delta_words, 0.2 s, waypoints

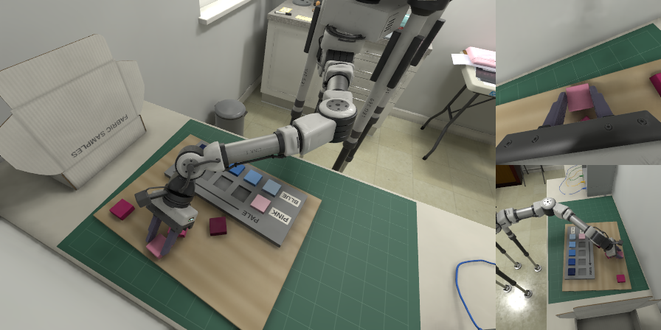R -187 551 205, -38 75 -54, -82 1 58, 43. Base. Camera 587, 4 76 64, 100 -6 0

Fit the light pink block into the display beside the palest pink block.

R right 20 up 30 away 10 close 10 B500500500
